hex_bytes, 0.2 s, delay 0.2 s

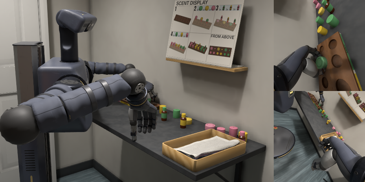R 9 369 929, 0 100 0, 32 0 95, 62, tips 15 9 125, 21 85 125, 4 85 126, -13 86 122, -27 88 109. L 76 502 1823, 18 94 29, -85 0 52, 42, tips 15 -20 124, 24 -76 125, 6 -76 125, -10 -43 56, -22 -42 51. Base. Camera 1342, 0 24 97, 100 -1 0

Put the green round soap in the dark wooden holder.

80080080080080080059F8008008008008008008008008008008008008008008008008008008008008008387FE815801800800800800800800800800800800800800800800800
